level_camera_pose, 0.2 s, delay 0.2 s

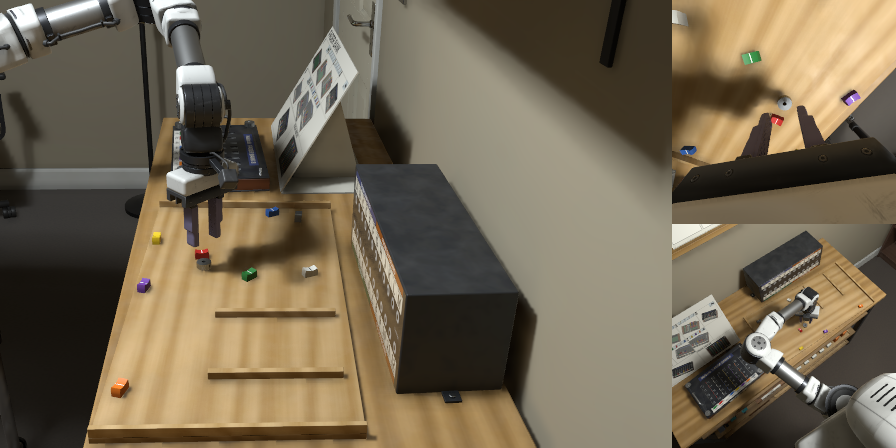R -193 587 1120, -1 100 1, -64 0 -77, 37. Base. Camera 1462, 2 45 89, 100 -5 0
R452647530499600501436500423037 B500500500

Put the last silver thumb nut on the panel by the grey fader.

R452649530499600500436500423037
